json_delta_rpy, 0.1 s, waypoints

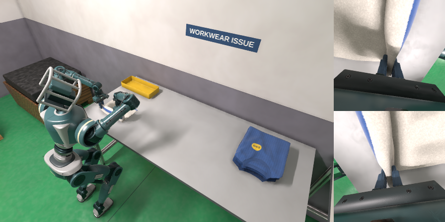R 397 -84 839, -8 -1 -100, 100 -1 -8, 15. L 393 153 838, -5 -1 -100, -100 -1 5, 13. Base. Camera -340 -1067 1923, 62 43 -66, 58 -82 0

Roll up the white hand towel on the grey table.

{"right": {"position": {"x": -3.8, "y": 1.0, "z": 13.5}, "rotation": {"roll": -0.1, "pitch": 3.8, "yaw": 0.1}, "grip": 0.12}, "left": {"position": {"x": -2.6, "y": 1.6, "z": 13.6}, "rotation": {"roll": 0.1, "pitch": 3.5, "yaw": 0.0}, "grip": 0.07}, "base": {"forward": 0.8, "left": 0.2, "turn_left": 0.0}}
